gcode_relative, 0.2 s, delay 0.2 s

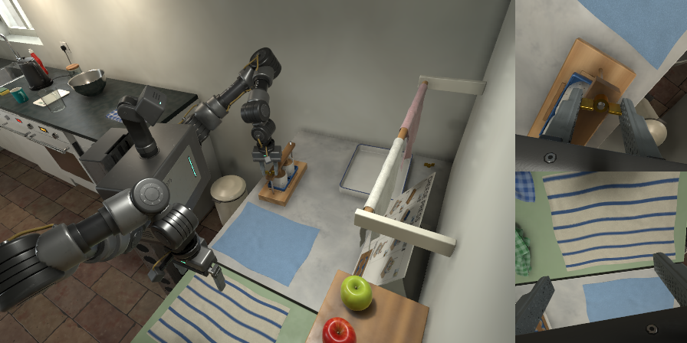R 360 -331 331, 0 0 -100, -98 18 0, 110. L 369 244 170, 0 0 -100, -99 -12 0, 41. Base. Camera 710 -655 1026, -30 69 -66, 95 28 -14

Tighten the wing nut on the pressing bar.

T2 G91 G1 X0.0 Y0.0 Z0.0 A0.0 B0.0 C-15.2 S35.0
